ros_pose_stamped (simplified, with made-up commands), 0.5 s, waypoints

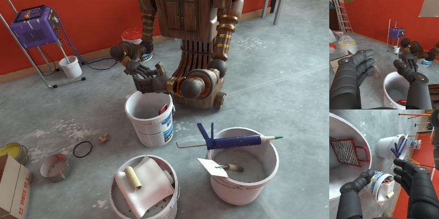R 425 -101 502, 6 78 -63, 5 63 78, 45, tips 0 -32 145, 23 30 147, 0 30 147, -23 30 147. L 605 27 693, -8 -99 -8, -100 8 -1, 45, tips 0 32 145, 23 -30 146, 0 -31 147, -23 -30 147. Camera 1146 507 1204, -57 -42 -71, -48 87 -13
right_pose: {position: {x: 0.4247, y: -0.1010, z: 0.5015}, orientation: {x: 0.036, y: 0.902, z: 0.431, w: 0.017}}
right_gripper: {position: 0.0448}
right_thumb: {thumb_x: 0.0000, thumb_y: -0.0323, thumb_z: 0.1450}
right_index: {index_x: 0.0230, index_y: 0.0303, index_z: 0.1468}
right_middle: {middle_x: 0.0000, middle_y: 0.0302, middle_z: 0.1466}
right_ring: {ring_x: -0.0230, ring_y: 0.0304, ring_z: 0.1465}
left_pose: {position: {x: 0.6051, y: 0.0270, z: 0.6934}, orientation: {x: 0.496, y: -0.544, z: 0.460, w: 0.497}}
left_gripper: {position: 0.0449}
left_thumb: {thumb_x: 0.0000, thumb_y: 0.0319, thumb_z: 0.1446}
left_index: {index_x: 0.0230, index_y: -0.0304, index_z: 0.1465}
left_middle: {middle_x: 0.0000, middle_y: -0.0307, middle_z: 0.1467}
left_ring: {ring_x: -0.0230, ring_y: -0.0304, ring_z: 0.1467}

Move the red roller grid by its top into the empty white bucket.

right_pose: {position: {x: 0.4256, y: -0.1028, z: 0.5142}, orientation: {x: 0.036, y: 0.901, z: 0.433, w: 0.016}}
right_thumb: {thumb_x: 0.0000, thumb_y: -0.0325, thumb_z: 0.1449}
right_index: {index_x: 0.0230, index_y: 0.0304, index_z: 0.1467}
right_middle: {middle_x: 0.0000, middle_y: 0.0303, middle_z: 0.1465}
right_ring: {ring_x: -0.0230, ring_y: 0.0300, ring_z: 0.1464}
left_pose: {position: {x: 0.6069, y: 0.0245, z: 0.6934}, orientation: {x: 0.496, y: -0.544, z: 0.460, w: 0.497}}
left_gripper: {position: 0.0450}
left_thumb: {thumb_x: 0.0000, thumb_y: 0.0320, thumb_z: 0.1446}
left_index: {index_x: 0.0230, index_y: -0.0305, index_z: 0.1464}
left_middle: {middle_x: 0.0000, middle_y: -0.0308, middle_z: 0.1466}
left_ring: {ring_x: -0.0230, ring_y: -0.0302, ring_z: 0.1460}
